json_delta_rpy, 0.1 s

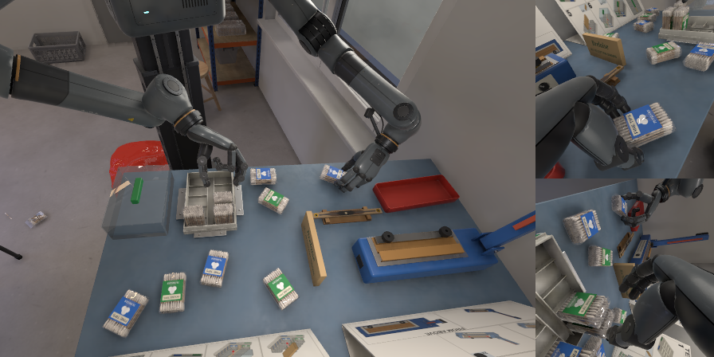R 508 -77 119, 62 -27 -74, 41 91 1, 52, tips 16 12 124, 27 81 125, 6 81 125, -13 40 67. L 601 274 25, -34 -23 -91, -56 83 0, 53, tips 17 -12 124, 27 -81 125, 6 -81 125, -13 -40 66. Camera 869 -224 617, -49 39 -78, 53 84 8

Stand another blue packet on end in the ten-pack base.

{"right": {"grip": 0.55}, "left": {"grip": 0.46, "thumb": {"thumb_x": 0.0, "thumb_y": -1.4, "thumb_z": 0.0}, "index": {"index_x": -0.2, "index_y": 1.8, "index_z": 0.0}, "middle": {"middle_x": 0.0, "middle_y": 1.8, "middle_z": 0.0}}}
